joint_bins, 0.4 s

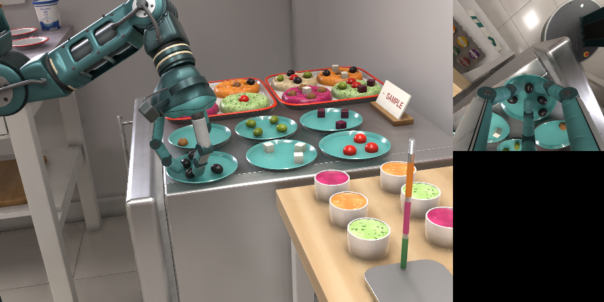R joints -9 4 113 -34 -94 -129, 430 -4 880, 0 0 -100, -63 77 0, 25, tips 0 -21 152, 18 11 152, -18 10 153. Torso joints 727. Base. Camera 601 -752 1235, -14 90 -41, 99 11 -8

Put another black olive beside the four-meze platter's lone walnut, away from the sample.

128 127 123 128 132 132 43 128 128 128 128 128 128 128 128 128 128 128 128 128
